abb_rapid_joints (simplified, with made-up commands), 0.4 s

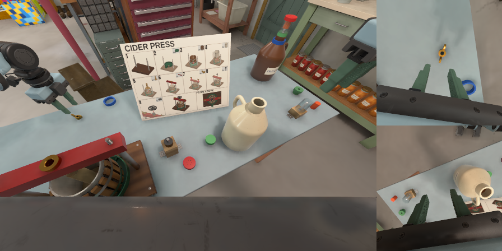R joints 147 64 -94 108 108 -105 28, 452 -347 1050, 0 0 -100, -30 95 0, 46. L joints -48 122 64 73 101 -77 -85, 567 489 844, -1 0 -100, 99 -11 -1, 38. Torso joints 360. Base. Head 0 56. Camera 201 0 1249, 56 0 -83, 0 -100 0
T_ROB_R: MoveAbsJ [147.2,64.1,-93.9,107.9,107.8,-105.4,28.5], v10, fine, tool0;
T_ROB_R: g_MoveTo 46.0;
T_ROB_L: MoveAbsJ [-48.2,121.7,64.2,72.7,100.8,-77.1,-84.6], v10, fine, tool0;
T_ROB_L: g_MoveTo 38.0;
Set_torso [360.5];
Set_base [0.0,0.0,0.0];
Set_head [0.0,56.1];

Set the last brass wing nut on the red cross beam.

T_ROB_L: MoveAbsJ [-50.8,123.0,64.0,67.3,101.9,-75.5,-92.7], v80, fine, tool0;
Set_base [-0.1,0.1,0.0];
Set_head [-0.1,56.1];
